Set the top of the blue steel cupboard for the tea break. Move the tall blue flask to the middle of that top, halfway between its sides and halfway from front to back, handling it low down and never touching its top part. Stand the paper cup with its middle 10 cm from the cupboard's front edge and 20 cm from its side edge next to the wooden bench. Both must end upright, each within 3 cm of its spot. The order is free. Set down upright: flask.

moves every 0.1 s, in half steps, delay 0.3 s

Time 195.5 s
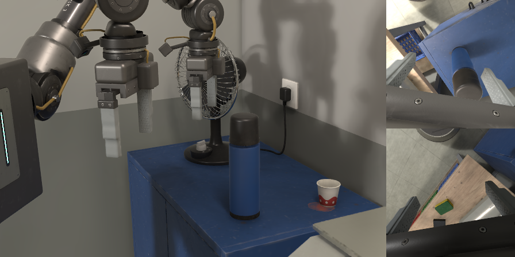C517 R475565447500600500529500596110e425477401 L504579545500600500529500596110e452495579

hold
L498504506500500496500
L495510518498502492500
L492520538495504486500
L491530557493506476500
L495540566491508470500
L501546568488510467500e425600592
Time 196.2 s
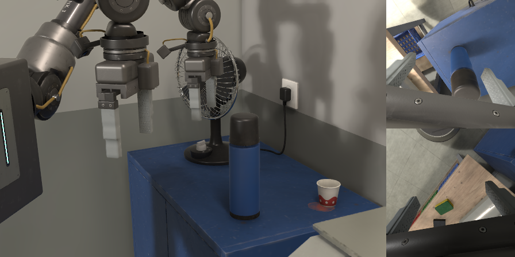C517 R475565447500600500529500596110e425477401 L504581549505600498530500595110e449499585

L511546558488510465500e424600578
L518544541488510465500e427598564
L523542525486510467500e436584545
L525542513486510465500e437562529
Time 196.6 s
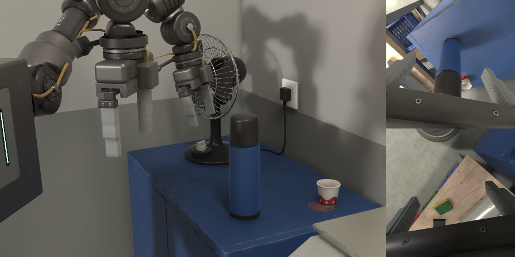C517 R475565448500600500529500596110e425477401 L504590562528595489537500593110e434518604

L524540507484508465500
L522542501484508465500
L520542497482506465500
L514542493482506463500
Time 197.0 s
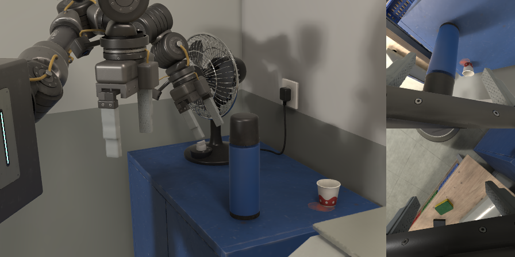C517 R475565447500600500529500596110e425477401 L509599565548584476543500590110e422532611

R500500498 L510542494482504463500
L506544494482502465500
L504544494480502465500
L504548492480502465500
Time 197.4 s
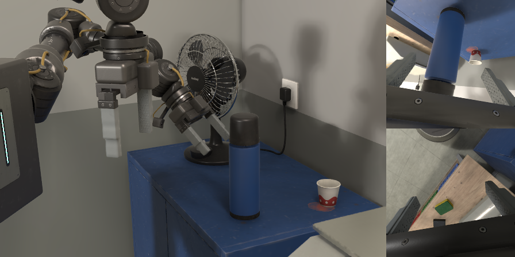C517 R475565447500600500529500596110e425477401 L513608564566566464548500588110e413540613

L505548490482500469500
L509544488487500473500
L511534487489500479500
L511524487491500486500
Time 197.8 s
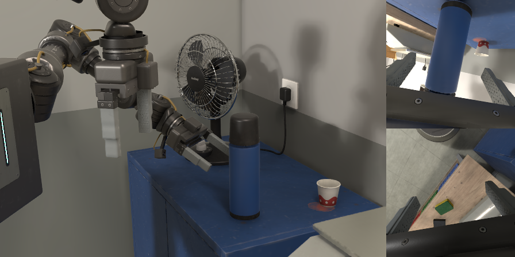C517 R475565447500600500529500596110e425477401 L514617562579543456549500587110e414550615

L507514490496500492500
hold
hold
hold
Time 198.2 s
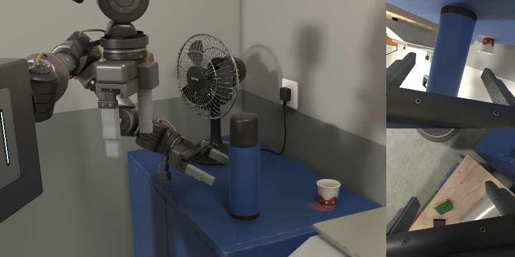C517 R475565447500600500529500596110e425477401 L516623560583531454549500587110e421556615

hold
R500500500 L510506494
L521512489
L539520480
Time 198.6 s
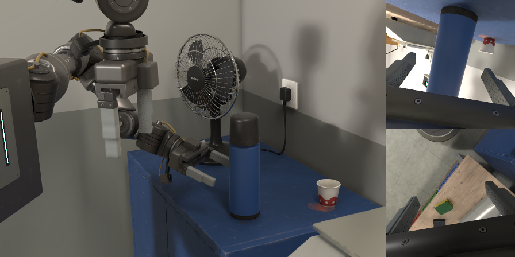C517 R475565447500600500529500596110e425477401 L516623560583531454549500587110e421556615

L551526473
L553526471
L545522476
L531516482
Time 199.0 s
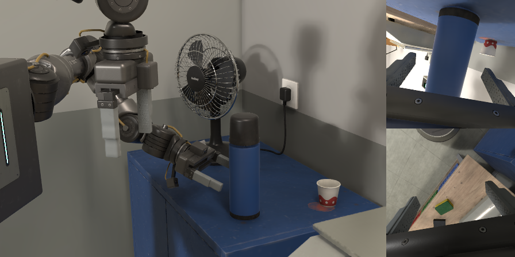C517 R475565447500600500529500596110e425477401 L523627556583531454549500587110e431560614

L519510487
L510504494
hold
L500500500
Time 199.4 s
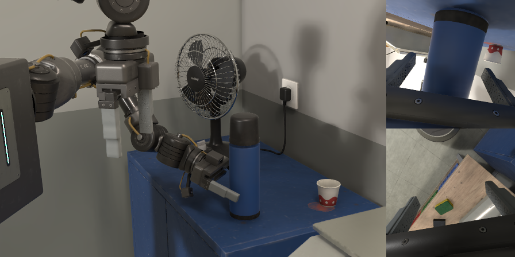C517 R475565447500600500529500596110e425477401 L531630552583531454549500587110e440563612

L500500500500500500460
L500500500500500500460
L500500498500500500460
L498500500500500500460
L498498500500500500460
L500498500500500500460
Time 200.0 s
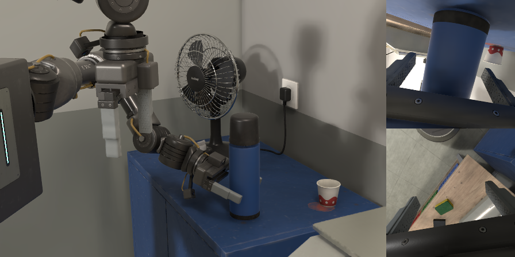C517 R475565447500600500529500596110e425477401 L531631552583531454549500587107e441563612

L500498498500500500490
L500498498500500500490
L500498498500500500490
hold
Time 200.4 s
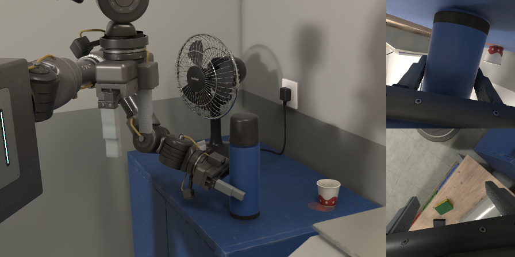C517 R475565447500600500529500596110e425477401 L531631552583531454549500587071e441563612

hold
hold
hold
hold
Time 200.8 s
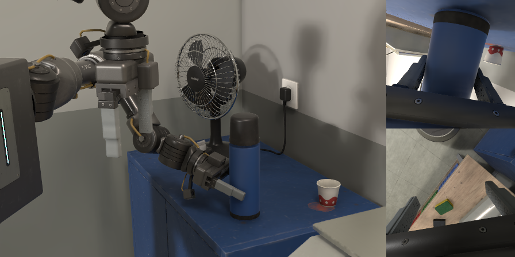C517 R475565447500600500529500596110e425477401 L531631552583531454549500587071e441563612

hold
hold
hold
L498486506500498500500
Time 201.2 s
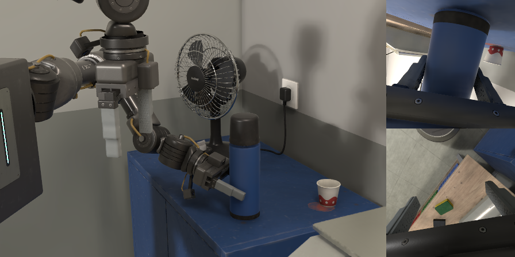C517 R475565447500600500529500596110e425477401 L531631552583531454549500587071e441563612

L499474516500494500500
L502462542500488498500
L502460570500480498500
L501470592500474498500
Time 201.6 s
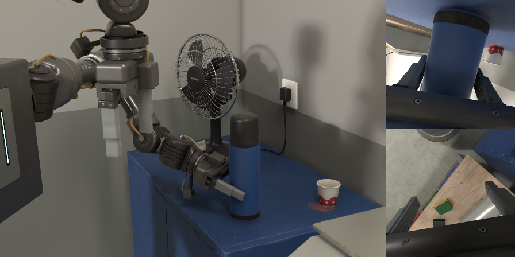C517 R475565447500600500529500596110e425477401 L531630553583532455548500588071e439562612

L499482604500470498500
L500494610500470498500
L502496610500468498500
L499496608500468498500
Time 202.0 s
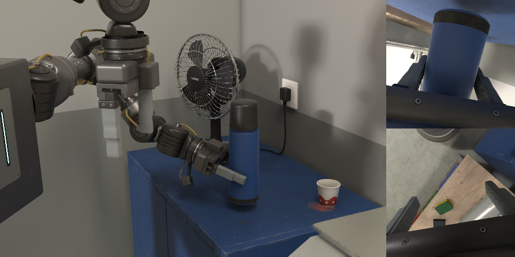C517 R475565447500600500529500596110e425477401 L532624568589532467534500594071e430559614

L499494608502468498500
L497496608502470500500
L497496602500470500500e486502501
L497500590500472498500e492506500
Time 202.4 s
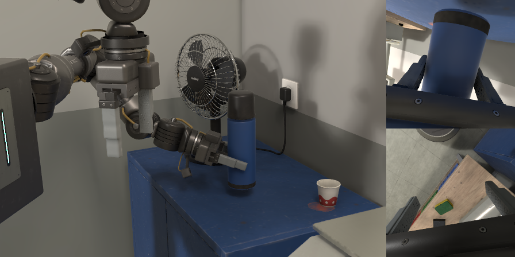C517 R475565447500600500529500596110e425477401 L532624591594531488513501599071e426557615

L498506574502478498500e500510500
L498510548502486500500e506506500
L497510528500492500500
L496504508
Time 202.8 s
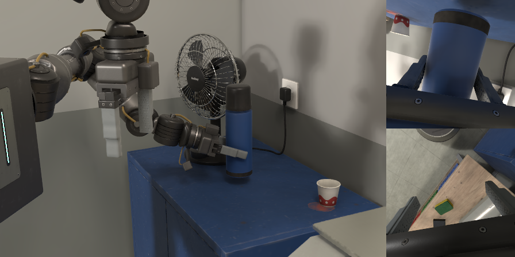C517 R475565448500600500529500596110e425477401 L532625611595531507492501600071e424558615

hold
hold
hold
L498496498
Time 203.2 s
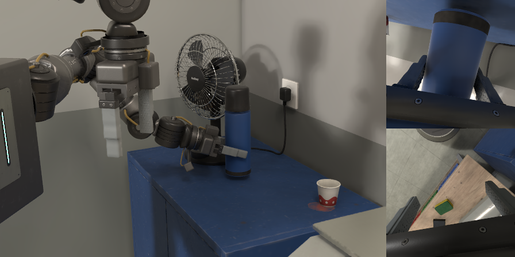C517 R475565447500600500529500596110e425477401 L532628617594531512487501599071e425558615

L498500498
L498508498
L498512498
L498510498
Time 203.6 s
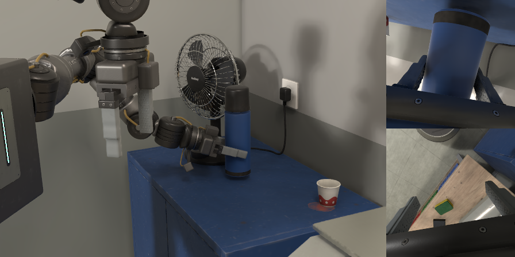C517 R475565447500600500529500596110e425477401 L532628617594531512487500599071e426558615

L500508498502498500539
hold
hold
hold
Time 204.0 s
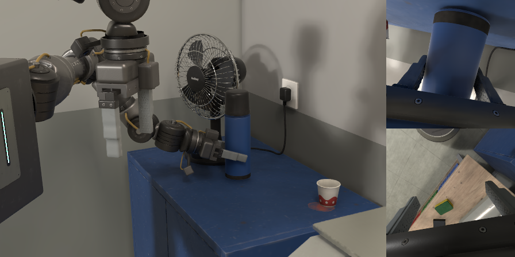C517 R475565448500600500529500596110e425477401 L532631617594531512487500599071e429560614

hold
hold
hold
hold
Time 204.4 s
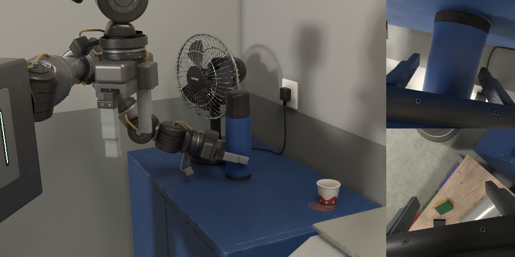C517 R475565447500600500529500596110e425477401 L532630616594531513487500599105e429560614

L486496497
L470492494
L445488487498498504500
L429486474498498508500
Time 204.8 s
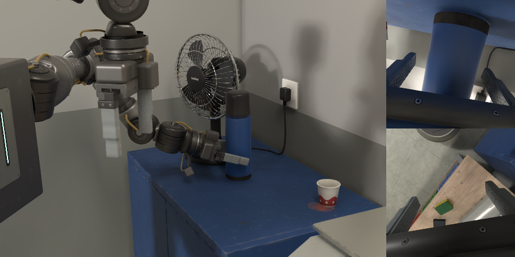C517 R475565447500600500529500596110e425477401 L532631616594531513487500599110e428559614

L421490452499496512500
L428496432497496518500
L455502410495496520500
L487504397497500520500
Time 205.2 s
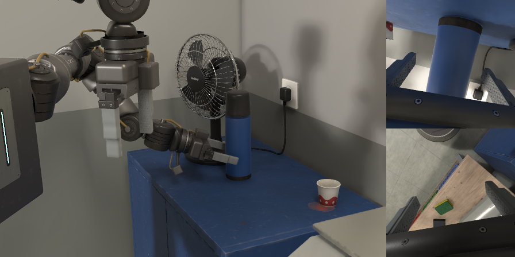C517 R475565447500600500529500596110e425477401 L523629614593534514485500599110e420556615

L521504393497504518500
L547500400497508516500
L570496418499510514500
L589494433499510512500
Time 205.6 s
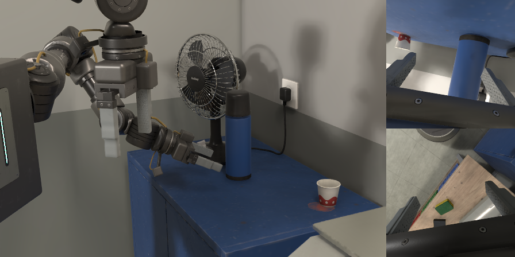C517 R475565447500600500529500596110e425477401 L513629594587547515484500599110e418552615

L600494453499508510500
L604494467499508510500
L607496477499510512500
L609496480499510512482
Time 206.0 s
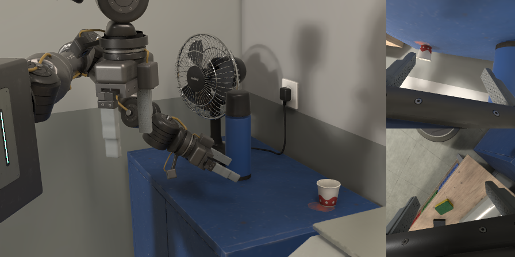C517 R475565447500600500529500596110e425477401 L528628578583555509490500599110e433556613

L609498480501508512500
L607500477501506512500
L603502477501506512500e594520455
L601504477501506512500e594510449
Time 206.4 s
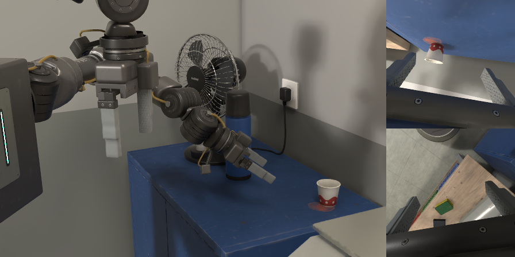C517 R475565447500600500529500596110e425477401 L548627574580560503496500600110e446561610

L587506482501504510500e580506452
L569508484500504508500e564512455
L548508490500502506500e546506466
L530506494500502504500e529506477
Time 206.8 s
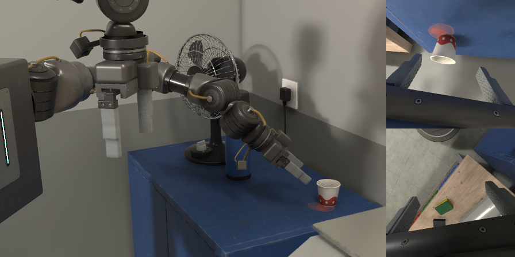C517 R475565447500600500529500596110e425478401 L572628568574568499501500600092e469565598

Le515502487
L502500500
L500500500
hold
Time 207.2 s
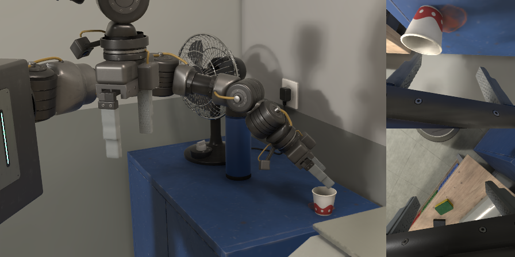C517 R475565447500600500529500596110e425477401 L581629566571571498503500600092e476567593

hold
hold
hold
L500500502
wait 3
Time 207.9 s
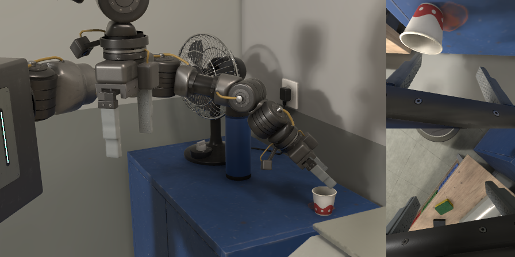C517 R475565447500600500529500596110e425477401 L581630566571571498503500600092e476567593

L496496490
L491494478
L484494463
L480500451
L484514451
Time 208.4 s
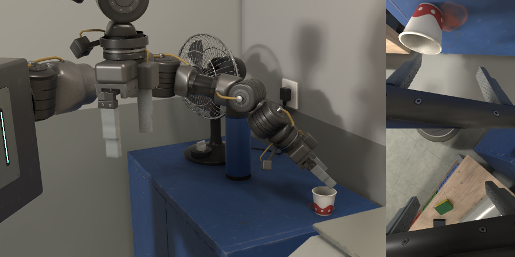C517 R475565447500600500529500596110e425477401 L581629565571571498503500600092e476567593

L492528462
L501538478
L507540490
L508534498
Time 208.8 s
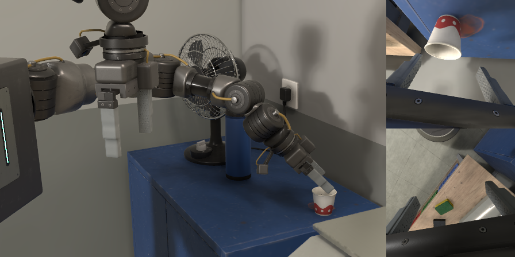C517 R475565447500600500529500596110e425477401 L578631557571570498503500600092e477568592

L506522500
L502510500
hold
hold
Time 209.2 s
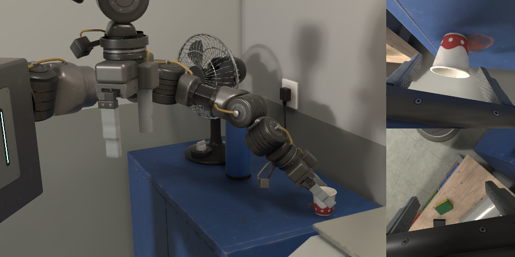C517 R475565447500600500529500596110e425477401 L579638554571571498503500600092e479571590

L500498500500500500460
hold
hold
hold
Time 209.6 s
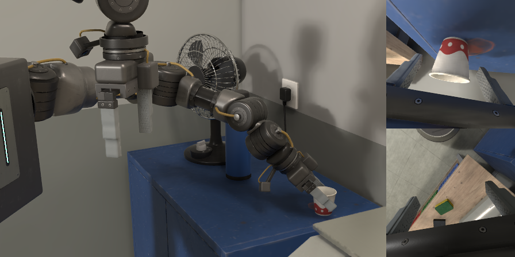C517 R475565447500600500529500596110e425477401 L579639555571571498503500600092e479571589

hold
hold
hold
hold
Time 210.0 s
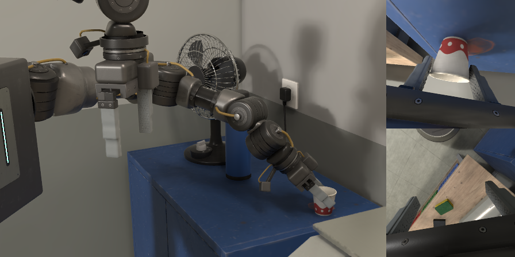C517 R475565447500600500529500596110e425477401 L579639555571571498503500600053e479571589

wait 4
L494488500
L484476501500502500500
L460470506500504500500
L434470509500508500500
L413478512500510500500
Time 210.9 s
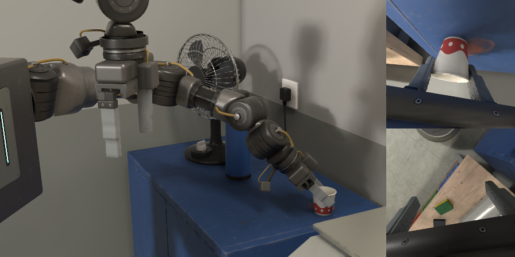C517 R475565447500600500529500596110e425477401 L579638555571571498503500600052e479571590

L403490513500512500500
L399498515500512502500
L399500515500512502500
L399500513500512500500
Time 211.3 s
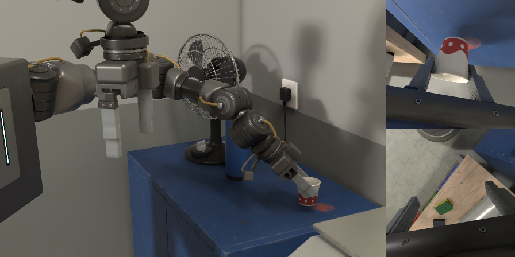C517 R475565447500600500529500596110e425477401 L564633557571570494508500600052e466566601

L396502511500512500500
L398502511498512500500
Re498500500 L402502511498512500500e413476526
L414506510500510500500
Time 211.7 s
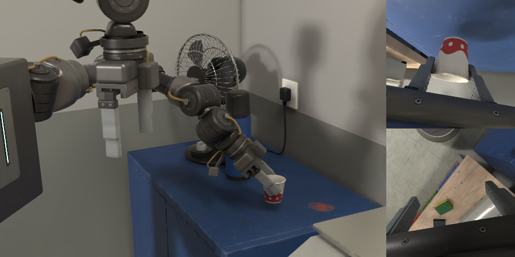C517 R475565447500600500529500596110e425477401 L544632560570571489516499599052e449561609

L430510508500508500500
L454516506500506502500
L474516503
L488512501500502500500
